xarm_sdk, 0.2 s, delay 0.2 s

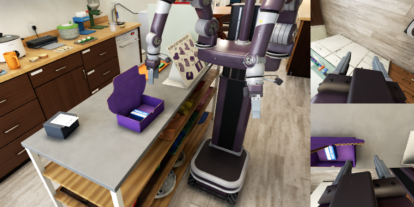R 356 -376 162, 2 -6 -100, -98 -19 -1, 68. L 445 181 155, 41 26 -88, -89 -11 -45, 66. Base. Camera 1253 210 673, -71 -46 -53, -52 85 -5
right.set_servo_cartesian([355.7, -376.0, 161.6, -179.7, -3.3, -79.2])
right.set_gripper_position(615)
left.set_servo_cartesian([445.2, 181.1, 155.2, -153.0, 10.8, -77.6])
left.set_gripper_position(598)
base.move(0.0, 0.0, 0.0)

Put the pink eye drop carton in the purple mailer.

right.set_servo_cartesian([256.5, -424.5, 185.9, -180.5, -1.9, -74.0])
left.set_servo_cartesian([445.2, 181.0, 155.4, -152.9, 10.8, -77.6])
